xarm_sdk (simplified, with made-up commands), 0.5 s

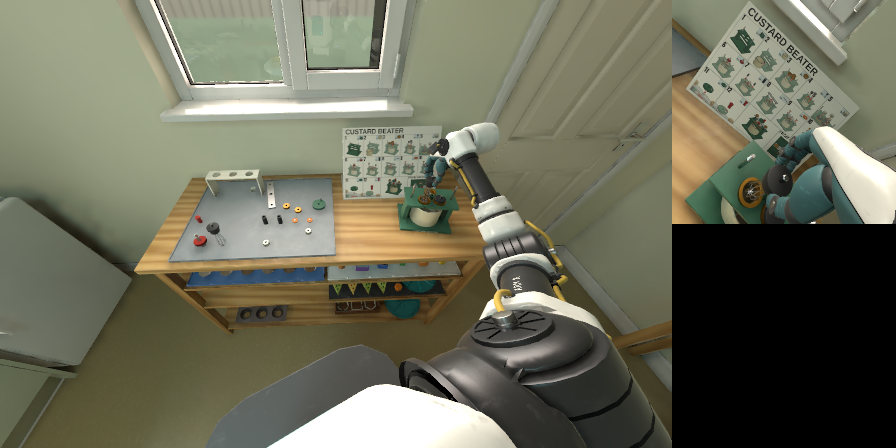R 499 -611 1067, -1 -1 -100, 95 -31 0, 33, tips 15 22 125, 24 70 126, 6 70 125, -10 42 56, -22 42 51. Base. Head -25 48. Camera 63 -40 1542, 60 -28 -75, -42 -91 0
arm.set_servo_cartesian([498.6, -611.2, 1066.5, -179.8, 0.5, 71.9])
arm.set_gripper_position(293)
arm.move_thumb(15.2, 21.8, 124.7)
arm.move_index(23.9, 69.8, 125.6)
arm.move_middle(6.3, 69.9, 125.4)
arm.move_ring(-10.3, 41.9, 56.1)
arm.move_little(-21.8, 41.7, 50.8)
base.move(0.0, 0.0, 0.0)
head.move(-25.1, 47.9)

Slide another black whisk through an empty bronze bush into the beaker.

arm.set_servo_cartesian([498.3, -611.8, 1016.3, -179.7, 0.9, 72.0])
arm.set_gripper_position(161)
arm.move_thumb(16.9, 37.8, 121.6)
arm.move_index(22.7, 61.4, 123.6)
arm.move_middle(6.1, 62.5, 123.4)
arm.move_ring(-10.5, 42.2, 55.9)
arm.move_little(-21.4, 41.7, 50.7)
base.move(-0.2, -0.1, 0.0)
